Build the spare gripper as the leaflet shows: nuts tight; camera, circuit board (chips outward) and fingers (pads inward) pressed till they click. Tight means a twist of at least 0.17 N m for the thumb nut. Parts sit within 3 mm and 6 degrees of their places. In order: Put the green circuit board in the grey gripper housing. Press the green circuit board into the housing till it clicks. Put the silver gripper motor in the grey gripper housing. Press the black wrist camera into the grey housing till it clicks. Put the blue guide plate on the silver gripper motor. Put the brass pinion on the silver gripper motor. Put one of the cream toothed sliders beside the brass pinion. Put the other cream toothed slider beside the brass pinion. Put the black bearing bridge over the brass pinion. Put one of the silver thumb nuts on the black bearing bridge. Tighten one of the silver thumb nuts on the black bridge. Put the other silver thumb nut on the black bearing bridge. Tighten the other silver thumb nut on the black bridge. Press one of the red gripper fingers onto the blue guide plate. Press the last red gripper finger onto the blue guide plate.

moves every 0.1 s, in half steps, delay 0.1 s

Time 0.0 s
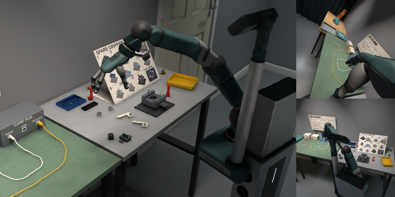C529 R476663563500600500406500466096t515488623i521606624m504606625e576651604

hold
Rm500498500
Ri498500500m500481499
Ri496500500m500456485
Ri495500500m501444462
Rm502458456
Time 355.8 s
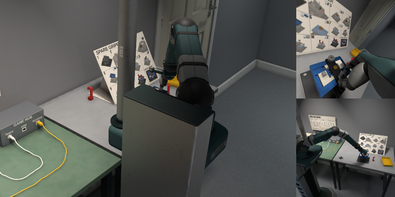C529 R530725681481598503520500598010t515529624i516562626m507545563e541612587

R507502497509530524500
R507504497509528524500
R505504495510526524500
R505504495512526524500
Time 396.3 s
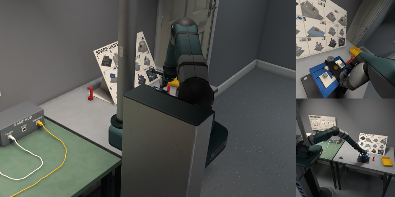C529 R530726680475597507528500596008t511532623i515564625m507545562e541612587

R509502495506518515500
Rt512519494i503480493
hold
hold
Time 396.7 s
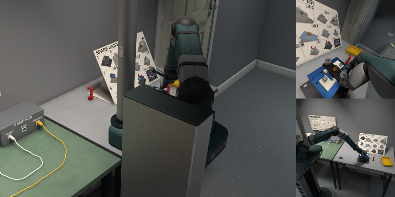C529 R530726680468594513538500593008t511532623i515564625m507545562e541611587

Rt506510497i501490497
Rt499500500i500499500
Rt500498500i500502500
Rt500496500i500504500
Rt502492500i500506499m500499503
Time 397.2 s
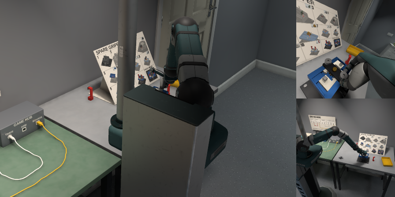C529 R530726680468594513538500593010t510531623i515566626m507545562e541611587

Rt503493501i500506500m500499507
R500498500500500500500t503495501i500503500m500498507
Rt503498501m500499507
R500492500i500499500m500500505
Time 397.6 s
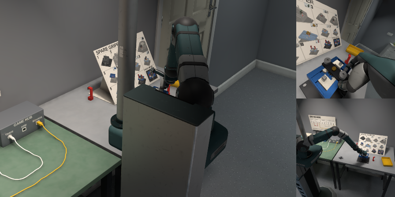C529 R530726680468594513538500592020t513523624i515572626m507543568e541611587

R500482500
R500472500m499501502
R500470500
R500476500
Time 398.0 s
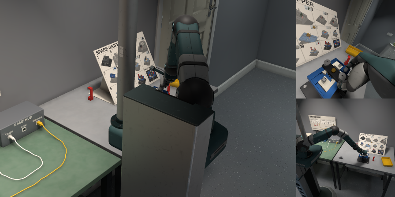C529 R530723680468594513538500592020t514522625i515572626m507543573e541609587

Rm500500501
hold
hold
hold
hold
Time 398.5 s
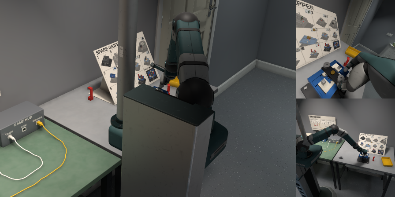C529 R530720680468594513538500592020t515522625i515572626m506543574e541606586

R500470500
R502438498500498498500
R505410495501496496500
R512400488499496494500
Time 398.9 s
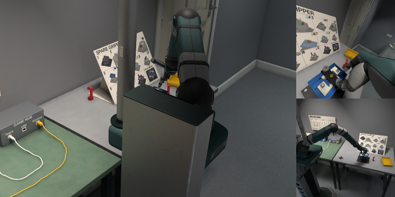C529 R530712680469594513537500593020t515522625i515572626m506543574e541602584

R535406473497494491500
R558422454498494488500
R574440441496494485500
R581450434496494483500
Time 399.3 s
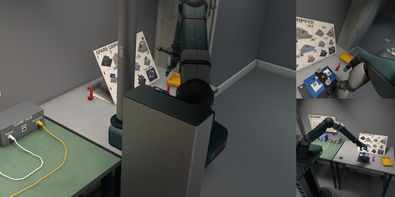C529 R539693673475596512534497594020t515522625i515572626m506543574e544586575

R583456432496494483500
R585456432495496483500
R587458432495496483500
R588460430495496483500
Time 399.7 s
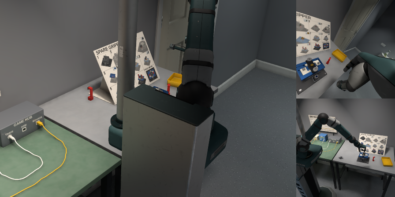C529 R557684659487599509530496595020t515522625i515572626m506543574e550574564

R590468429495498483500
R592478429493498483500
R594488427492500485500
R596496428492500485500
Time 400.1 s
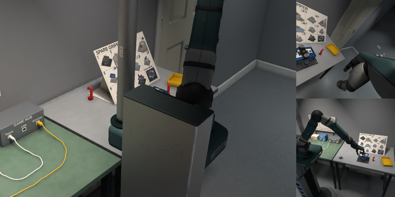C529 R575678645498600505528495596020t515522625i515572626m506543574e555566553

R596500426492500485500
R594502427492502485500
R592500429492502487500
R589500433492502487500
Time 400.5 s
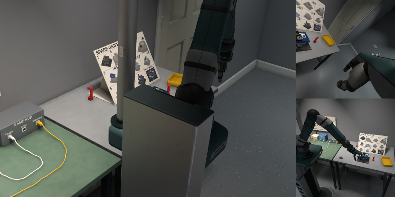C529 R594678630509600501529497596020t515522625i515572626m506543574e560562546

R578500441492502489500
R564500453493502491500
R539502472
hold
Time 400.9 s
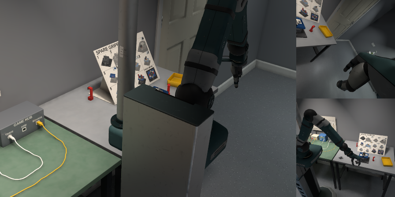C529 R608678619516599496530499595020t515522625i515572626m506543574e564561541

R507500495
hold
hold
R500500500500500500500
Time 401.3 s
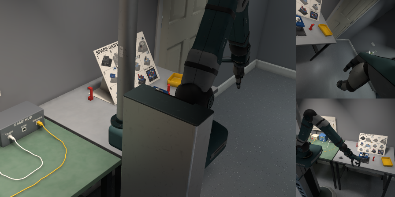C529 R609678618517598495530500595020t515522625i515572626m506543574e565561540

B500500502
B501500509
B502500519
B503500530
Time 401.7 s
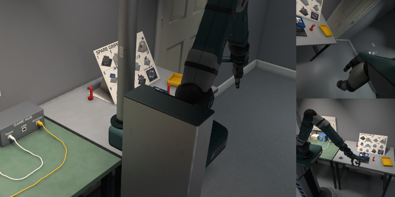C529 R607678620517598495529500596020t515522625i515572626m506543574e564561541

R498500502 B504500540
B505500549
B505500557
B506500564
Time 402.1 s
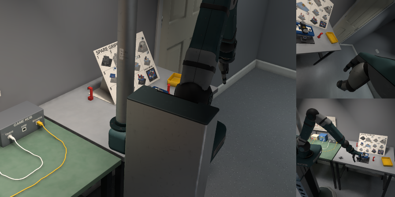C529 R592678629517598498517500599020t515522625i515572626m506543574e560561545

B507500570
R498500500 B508501576
R498500502 B508501580
B508501582
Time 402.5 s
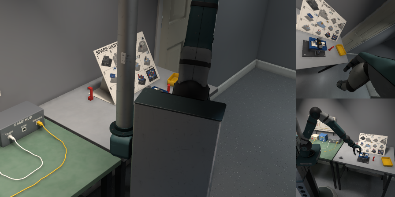C529 R564678640517599501496500600020t515522625i515572626m506543574e551561551

B508501584
B508501585
B508501583
B508501580
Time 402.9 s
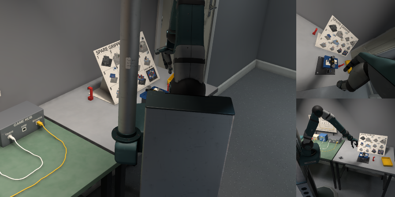C529 R529678646516599505472500596020t515522625i515572626m506543574e538561556

B508501577
B507501572
B506501566
B506501558
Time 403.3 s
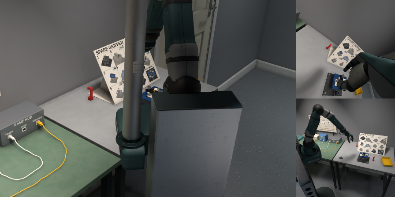C529 R498678644515598509452500588020t515522625i515572626m506543574e525561558

B505500550
R502500500 B504500542
R502500500 B503500533
B502500523
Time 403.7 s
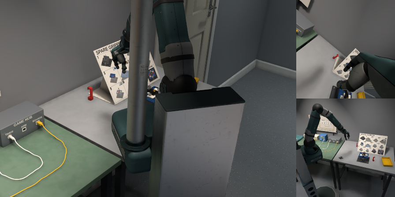C529 R479678639514598511440500580020t515522625i515572626m506543574e517561557

B501500512
R502500502
hold
hold
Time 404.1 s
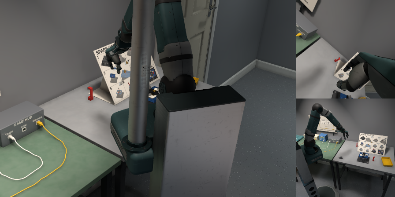C529 R474678638513598511437500578020t515522625i515572626m506543574e515561557

hold
hold
R500508500e500508500
R500520500e500520500
R500534500e500534500
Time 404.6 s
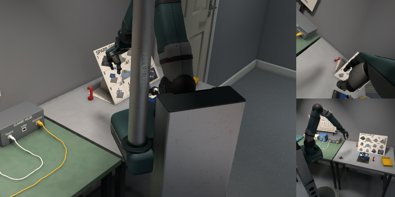C529 R475679638513598511438500578020t515522625i515572626m506543574e515561557

R500546500e500542502
R500556500e497548508
R502550500e497546506
R500544500e500542502
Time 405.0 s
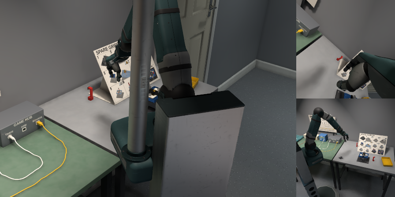C529 R475689638513598511438500578020t515522625i515572626m506543574e514570558

R500540500e500540500
R500538500e500540498
R500538500e503540496
R500540500e500542498
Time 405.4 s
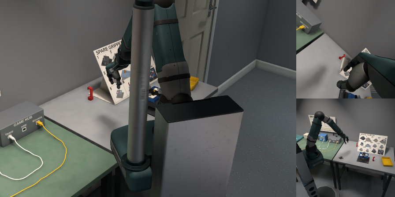C529 R475697638513598511438500578020t515522625i515572626m506543574e514578558

R500542500e500542500
R500542500e500542500
R500542500e500542500
R500538500e503540496
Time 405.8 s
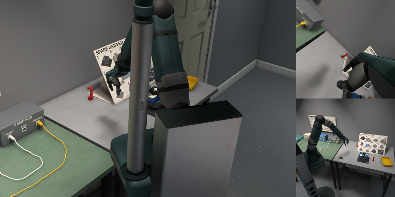C529 R475706638513598511438500578020t515522625i515572626m506543574e514587558

R500526500e503536490
R500512500
hold
hold
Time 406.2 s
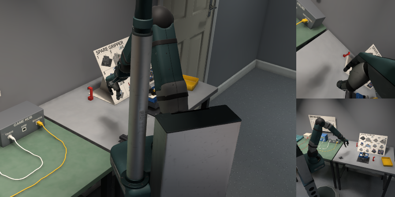C529 R475711638513598511438500578020t515522625i515572626m506543574e515594557

hold
hold
R494482513500498500500t501499500
R483466530502496498500i500501500
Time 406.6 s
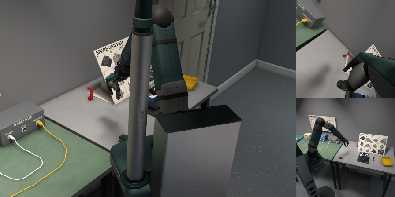C529 R474711638513598511437500578020t515522625i515572626m506543574e515594557

R465472555503494496500
R450488577503492496500t500498500i500502500
R442500590505490497500
R441502592505490495500t500498500
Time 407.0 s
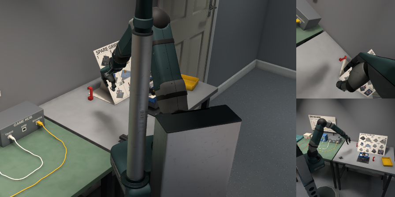C529 R466706651515598513434500575022t515521625i515573626m506543574e512597561

R442508590505490495500
R442516588507490497500
R442530586507490497500
R445538585507490497500
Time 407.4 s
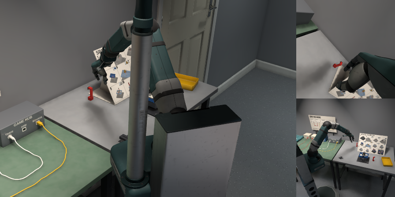C529 R455708669517597517428500570024t515520625i515574626m506543574e505609574

R446542585507490497500
R447544583507492497500
R452544576507492497500
R457544566507492497500
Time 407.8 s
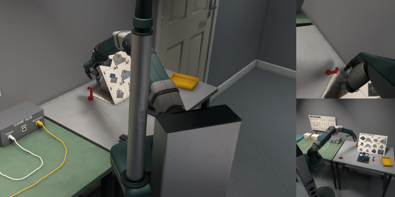C529 R443717687519596521424501565024t515520625i515574626m506543574e497628587

R471546544
R484546524
R495528509
R498510502
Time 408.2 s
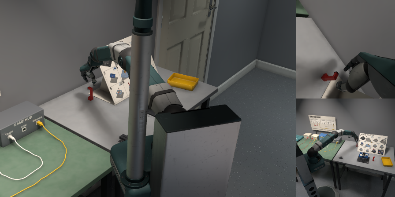C529 R438726695520595524422501563024t515520625i515574626m506543574e493646593

hold
hold
hold
R498514498507492495500
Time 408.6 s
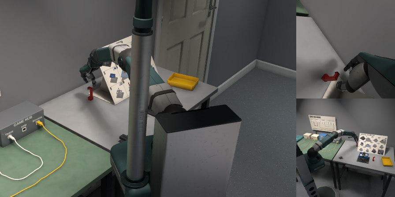C529 R438726695519595524422500563024t515520625i515574626m506543574e493647593

R499530496511484492500
R497538495509488493500
R498534498
R498520498
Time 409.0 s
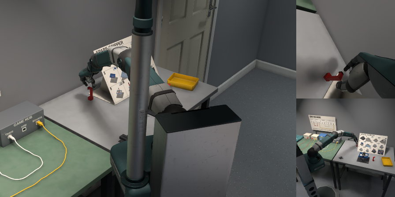C529 R438732695521593531418500557024t515520625i515574626m506543574e492648593

R500506498
hold
R500500500t500506500i500494500
hold
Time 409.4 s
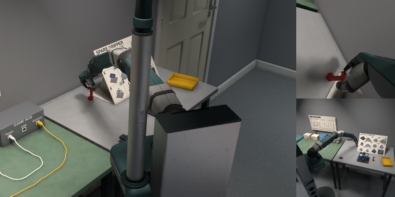C529 R438733694521593531418500557024t515520625i515574626m506543574e492649593

Rt500506500i500494500
Rt500505500i500494500
Rt500505500i500494500
Rt500505500i500494500
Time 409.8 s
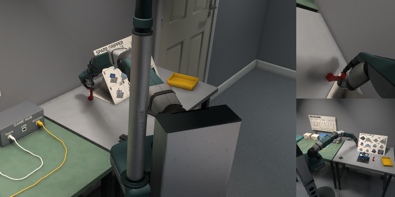C529 R438734694521593531418500557013t515527625i515566626m506543574e492649593

Rt500501499i500497499
Rt500506498i501493498m500500499
Rt501511497i502489496m500500497
Rt501514496i502487496
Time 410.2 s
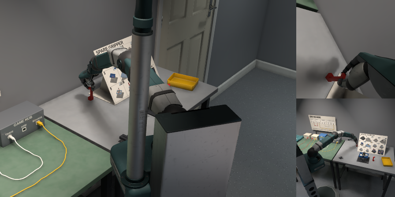C529 R438734694521593531418500557011t515528624i516564625m506544574e492649593

Rm500500497
Rm500500497
R500498500m500500497
R500486500m500500497
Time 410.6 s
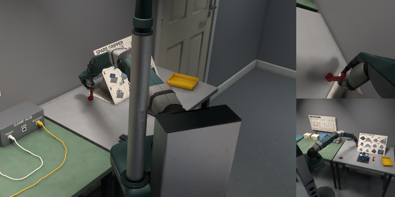C529 R438734694521593531418500557010t515529624i516563625m506544570e492649593

R500474500
R500468500m500500497
R500472498
R500482500m500500497
